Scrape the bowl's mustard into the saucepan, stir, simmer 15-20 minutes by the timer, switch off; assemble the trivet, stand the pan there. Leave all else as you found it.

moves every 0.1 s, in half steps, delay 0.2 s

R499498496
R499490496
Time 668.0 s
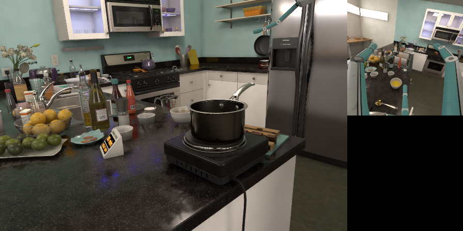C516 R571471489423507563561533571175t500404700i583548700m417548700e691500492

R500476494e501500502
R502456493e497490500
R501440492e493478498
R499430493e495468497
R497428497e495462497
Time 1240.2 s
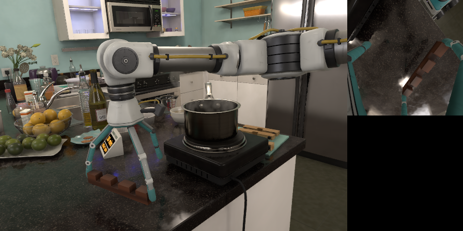C516 R469582388503600502444503417175t500392690i601553686m400553687e560513394

hold
R501502498500500500500
hold
hold
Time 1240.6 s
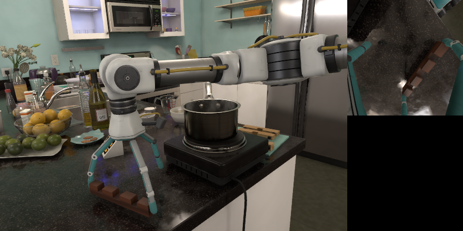C516 R470587388502600502444503417175t500392690i601553686m400553687e560514394

hold
hold
hold
hold
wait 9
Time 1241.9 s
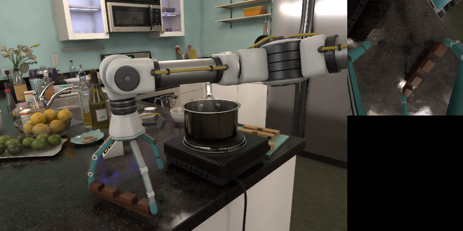C516 R470587388503600502444503417175t500392690i601553686m400553687e560514394

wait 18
R500500496
R500504496
R500510494
R502514494
R502512494
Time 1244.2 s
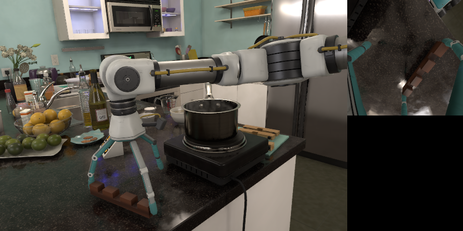C516 R470588388503600502444503417175t500392690i601553686m400553687e560515394

R501510496
Rt500496498i491500503m508500503
Rt500489495i500505500m499505499
Rt500484493i506508496m493509495
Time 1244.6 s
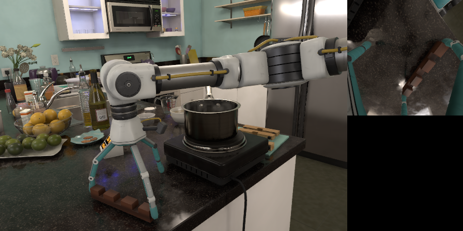C516 R470590388503600502444503417175t500391690i601554686m400553687e560516394

Ri507508496m493508495
Ri506505496m494505496
Ri502501499m498501499
hold
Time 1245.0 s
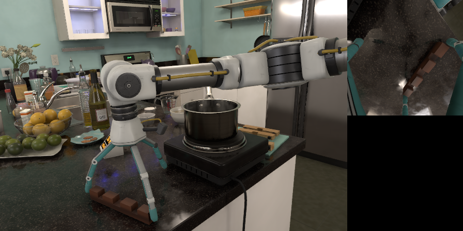C516 R470590388502600502444503417175t500376683i608563682m393562682e560516394

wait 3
R501498498
hold
hold
R501488498
R501474498
R499452497
R501434498501500503500t500503501i496498501m503498501
R499412504505500509500t500509504i491495505m508495505
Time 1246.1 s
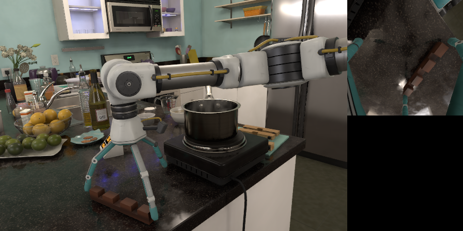C516 R470588388502600502444503417175t500376683i608562682m393562682e560515394

R498392510509500516500t500513507i489494508m511494508
R496374520514502525500t500512507i489494509m510494509e535442542
R495366524518502531500t500510507i489494509m511494509e542442545
R493364527519502533500t500512508i489494508m511494508
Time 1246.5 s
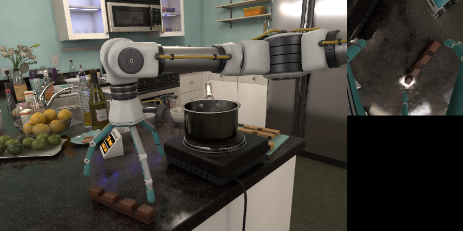C516 R469574390497600505444502417175t500387689i599557688m402557689e564508399

R494366526519500533500t500511507i490494507m510494507
R493366527521500534500t500505503i496497503m505497503
R495364528521500534500
R498368532521502534500t500506502i493496503m508496503
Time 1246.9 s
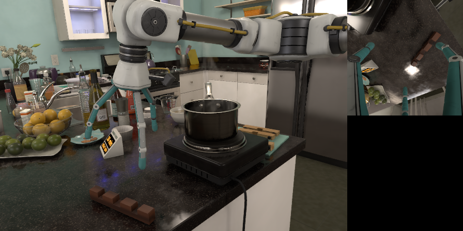C516 R467552395479596515443500418175t500401698i585549698m414550698e571500406

R507376537519502533500t500503501i498499501m501499501
R526404547517502528500t500504501i495497502m504497502
R548432558513502520500t500498500i502501499m497501499
R574464573507502514500m498501499e600502546
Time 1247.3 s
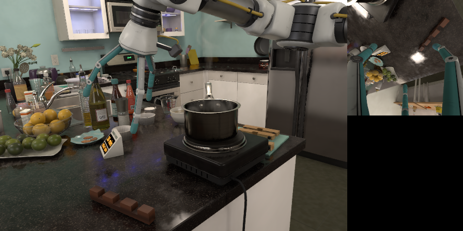C516 R466531402461588526443499418175t500405699i582547700m419547700e579494410

R593484585505502509500
R605494594503502508500i501501500
R609498593504502506500
R607500592502502505500
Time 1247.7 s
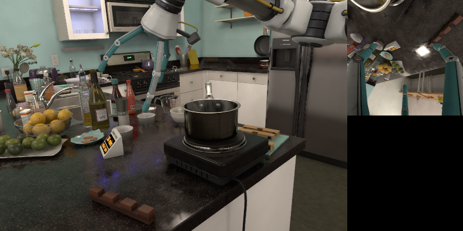C516 R477524415454583531442498419175t500403700i583548699m417548699e596495418

R603498588502502505500
R603498588502502505500
R606498590502502505500
R610498591
